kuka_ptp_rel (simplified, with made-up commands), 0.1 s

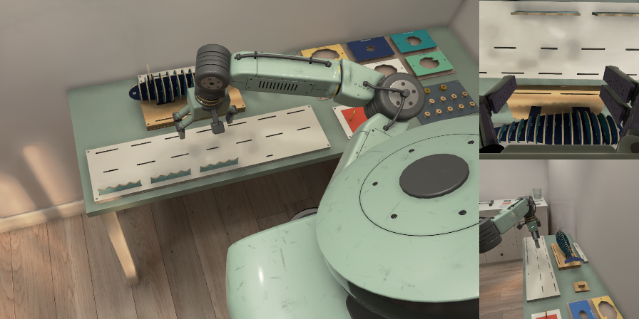R joints 54 107 -78 122 102 -88 70, 649 71 101, 17 -1 -99, 0 100 -1, 110. Torso joints 557. Base. Camera 48 266 971, 47 -24 -85, -31 -94 9

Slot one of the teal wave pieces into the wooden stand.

PTP_REL {A1 -2.43, A2 0.38, A3 -0.66, A4 3.12, A5 -1.46, A6 1.09, A7 5.52}
